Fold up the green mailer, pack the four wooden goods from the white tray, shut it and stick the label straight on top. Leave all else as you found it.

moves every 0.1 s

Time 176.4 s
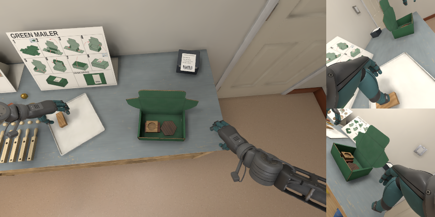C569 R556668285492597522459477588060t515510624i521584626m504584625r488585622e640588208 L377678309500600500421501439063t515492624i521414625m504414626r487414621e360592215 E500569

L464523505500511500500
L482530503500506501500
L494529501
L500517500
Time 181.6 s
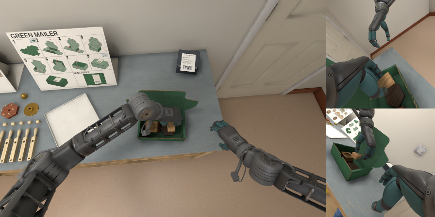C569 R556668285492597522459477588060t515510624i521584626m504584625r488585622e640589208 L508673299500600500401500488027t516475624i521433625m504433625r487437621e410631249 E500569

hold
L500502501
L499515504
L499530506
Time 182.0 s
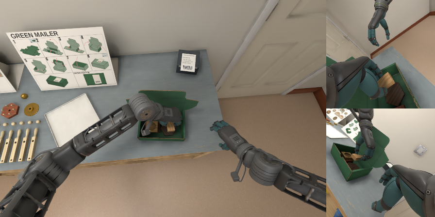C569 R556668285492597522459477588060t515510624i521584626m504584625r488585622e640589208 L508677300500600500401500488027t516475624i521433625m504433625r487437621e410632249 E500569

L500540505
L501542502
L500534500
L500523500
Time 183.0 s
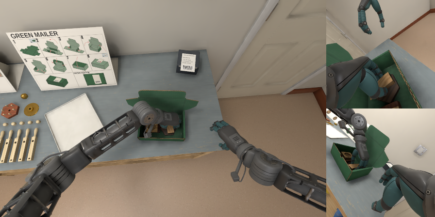C569 R556668285492597522459477588060t515510624i521584626m504584625r488585622e640589208 L508693302501600501401501488027t516476624i521433625m504433625r487437621e414635246 E500569

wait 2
Lt500488497i499507498m500503499r501500500
L499501499t500495499i500503499m500501500r501500500
L499502499499500501500t500501500i500499500m500499500r500499500
Lt500503500i500497500m500497500r499497500
Lt500505500i500495500m500495500r499495500
Lt500505500i500493500m500494500r500489501
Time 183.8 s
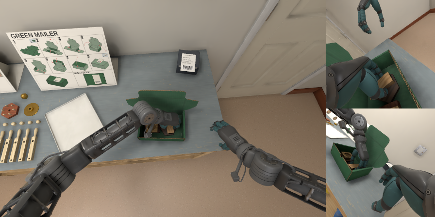C569 R556668285492597522459477588060t515510624i521584626m504584625r488585622e640589208 L508693301500600500401500488033t516479624i521430625m504430625r487435621e414635246 E500569

Lt499503500i500495500r501490501
Lt499501500
Li500498500
hold
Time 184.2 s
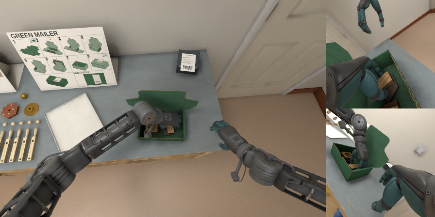C569 R556668285492597522459477588060t515510624i521584626m504584625r488585622e640589208 L508693301500600500401500488041t515482624i521425625m504426625r488425621e414635246 E500569

L500498499t500499500i499499500
L501483496
L501464493i500501500
L502452492
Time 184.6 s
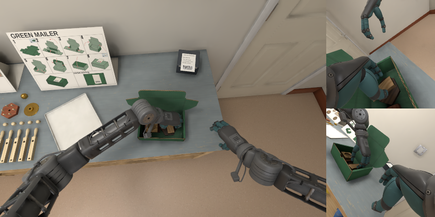C569 R556668285492597522459477588060t515510624i521584626m504584625r488585622e640589208 L508684299500600500401500488040t515481624i521425625m504426625r488425621e412634247 E500569

L502451491
L501466493
L500486497
hold
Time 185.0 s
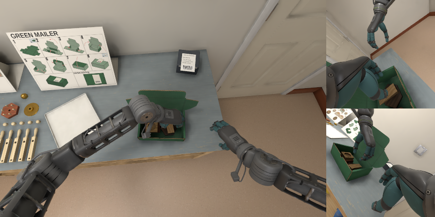C569 R556668285492597522459477588060t515510624i521584626m504584625r488585622e640589208 L509672297500600500401500488040t515481624i521425625m504426625r488425621e410632248 E500569

hold
hold
L500500500
R499500506499502503500t500502500i500499500m500499500r500498500 L501499499501496499500t500495500i500505500m500505500r500505500
R498500520496507511500t500508500i500496500m500497500 L501499495502486498500
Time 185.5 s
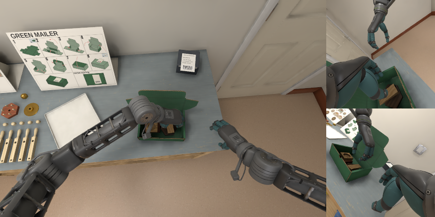C569 R556668286489597521461477589059t515510624i521584626m504584625r488584622e640589208 L509672297501600501401501484035t515479624i521428625m504428625r488427622e410632248 E500569

R497500533494511518500t500503500i500499500m500499500 L500500490502477497500i500505500m500505500r500505500
R497499539494512521500t499500500i500499500m500499500 L501499488502474497500t500496500i500504500m500503500r500504500
R496499539494513521500t500497500 L502498489503474497500t500494499i500504499
R496500539493513521500 L502498489503474497500t499499500i500501500
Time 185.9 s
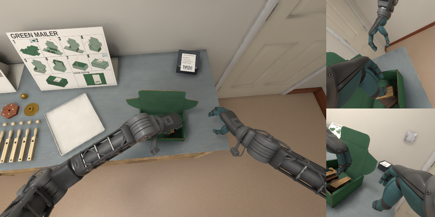C569 R554668302464592516485478596055t515512625i521582626m504582625r488583622e637598210 L510672293504600505414506450025t516473624i521433625m504432625r488432621e408637237 E500569

R496501538493513521500t500499500 L501499488503473497500t500494498i500504499m500502499
R497500539494513521500 L501499489503473497500t500501501i500499501m499500500
R497501538494513521500 L502499489503473497500t500496500i500502500m500502500
R496501538494513521500 L502499489504473497500t500503501i500498501m500499501
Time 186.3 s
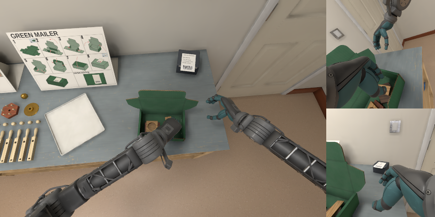C569 R551667318440579516508486599056t515512625i521582626m504582625r488583622e632608215 L510671288506599510440511421022t515471624i521434625m504433625r488432621e414644222 E500569

R496501537493513520500 L502499489504473497500i500499500
R495501537493513520500 L503501489503474497500m500499500
R496501532495511518500 L505506491503476498500
R498501518497506510500 L509515493502483499500
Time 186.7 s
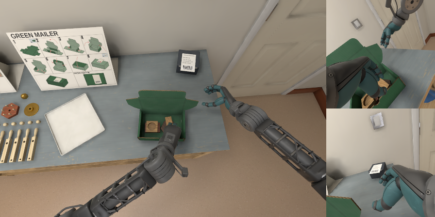C569 R549667332424562521526500597056t515512625i521582626m504582625r488583622e625616222 L512673284505599516472517406026t515474624i521433625m504433625r488432621e425648207 E500569

R500500505 L510518495502490499500
L507512498501496500500
hold
L500500501500500500500
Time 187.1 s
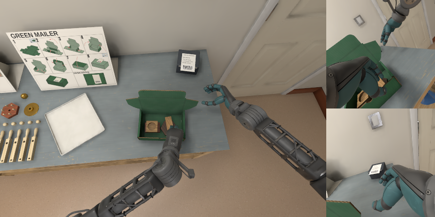C569 R549667332424562521526500596056t515512625i521582626m504582625r488583622e624617223 L514677283504598517477518404026t515474624i521433625m504433625r488432621e429648204 E500569

hold
R497500500 L500504501t500495500i500505500m500505500r500505500
R491500502 L502512502
R486500503 L502519502i500505500m500505500r500505500
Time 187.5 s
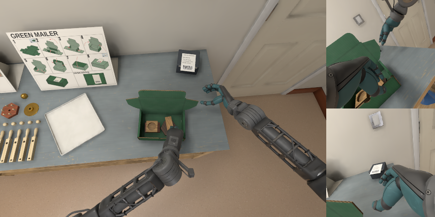C569 R546667333424562521526500596056t515512625i521582626m504582625r488583622e623618223 L515680284504598517477518404018t515470624i521437625m504437625r488436622e429648204 E500569

R484500503 L502520501t500496500i500505500m500505500r500505500
R483500503e490511503 L501516500t500496500i500505500m500505500r500505500
R483500503e489510503 L500508500i500505500m500505500r500505500
R486500503e490509503 Lt500496500i500506500m500505500r500505500
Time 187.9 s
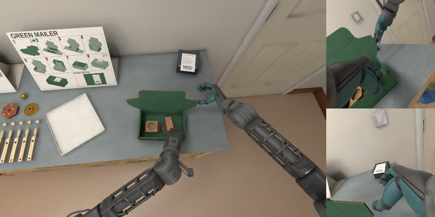C569 R540667334424562521526500596056t515512625i521582626m504582625r488583622e619622225 L515685284504598517477518404008t515466624i521442626m504442625r488442622e429648203 E500569

R492500501501500500500e495505501 Lt500496500i500506500m500505500r500505500
Lt499496500m500505500r500505500
Lt499496500i500500499m500505500r500505500
Lt500497499i500504498m500501499r500506500
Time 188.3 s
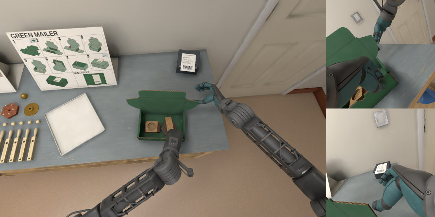C569 R538667334424562521526499596056t515512625i521582626m504582625r488583622e617624225 L515685284504598517477518404001t515462625i521445626m504448626r488448622e429648203 E500569

Lt502484494i499512496m500503498r500505500
Lt504472486i498519492m500507495
L500500500t504466482i498522490m501509495
Lt504468482i497522489r501506497
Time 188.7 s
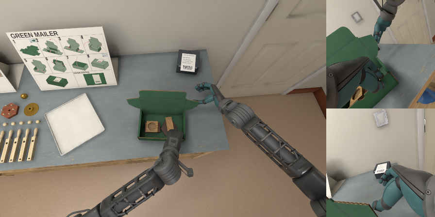C569 R538667334424562521526499596056t515512625i521582626m504582625r488583622e617624225 L515685284504598517477518404000t516460624i522447626m505449624r488451622e429648203 E500569

L500501500t503468483i496523489
R501500499499501500500 L500502500m500509496r501507497
R501500494 L500503500r501506497
R499500484
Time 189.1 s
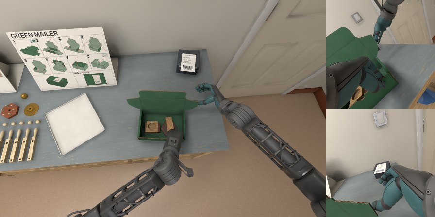C569 R539667333424562521527500596056t515512625i521582626m504582625r488583622e618624224 L515685284505598517477518404000t516460624i520447626m505449624r487452622e429648203 E500569

R496500475
R493500471
R490500473
R485501476
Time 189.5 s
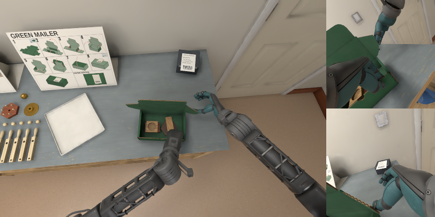C569 R536667322425562521527500596054t514513624i521582626m504582625r488583622e618625215 L515685284505598517477518404000t516460624i520448626m505450624r487452622e429648203 E500569

R480500480t501497500
R475500484500501501500
R472499489t502494500
R470500496 Lt503468483m500507496
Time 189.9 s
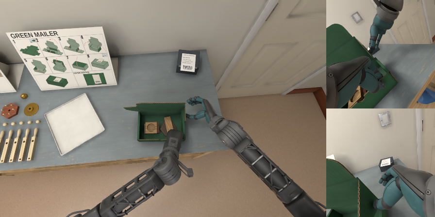C569 R526667316424562522528500596053t514514624i521582626m504582625r488583622e612631209 L515685284505598517477518404000t516460624i520447626m505450624r488454621e429648203 E500569

R470499503t503492500
R472499510
R477500515e482510518
R482500519e486506521
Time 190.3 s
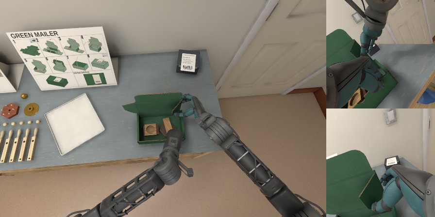C569 R516667321424561522528500596060t515508624i521582626m504582625r488583622e603637213 L515685284505598517477518404000t517460624i520447626m505450624r488454621e429648203 E500569

R488500519t502500500e488504519
R492500517e490503515
R496500514t502502501e493502511 Lt501468483i499524488m500506497
Rt502503501e496501506
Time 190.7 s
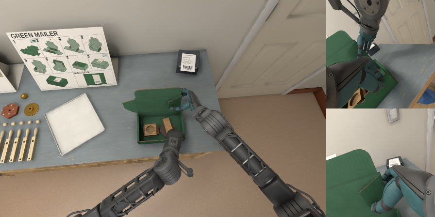C569 R513667327424561522528500596061t515507624i521582626m504582625r488583622e599638220 L515686284505598517477518404000t516460624i520447626m505450624r488454621e429648203 E500569

Rt502504501
Rt501505500
Rt501505500
Rt501505500
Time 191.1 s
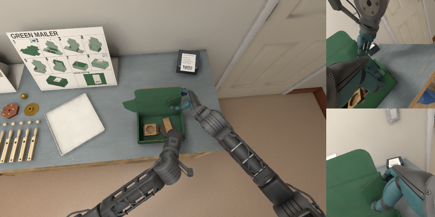C569 R513667327424561522528500596058t516509625i521582626m504582625r488583622e599638221 L515686284505598517477518404000t516460623i520447626m505450624r488454621e429648203 E500569

Rt501505500
hold
Rt500505500
Rt500505499
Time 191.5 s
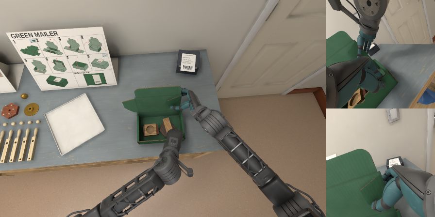C569 R513667327424561522528500596057t516511625i521582626m504582625r488583622e599638221 L515686284505598517477518404000t516460623i520447626m505450624r488454621e429648203 E500569

hold
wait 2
Rt500503500
R503500497
R511501488
